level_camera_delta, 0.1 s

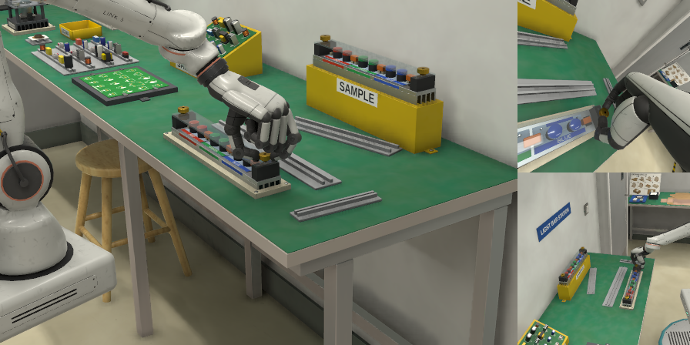R -4 628 1509, 6 100 -6, 97 -7 -25, 7, tips 24 46 154, 25 86 157, 9 64 89, -14 61 79, -31 60 72. Base. Camera 688, -1 39 92, 100 3 0

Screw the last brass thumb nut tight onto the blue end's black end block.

R500499501499545500493t502507498i501493497m500500500r500500500l501500500 B500500500
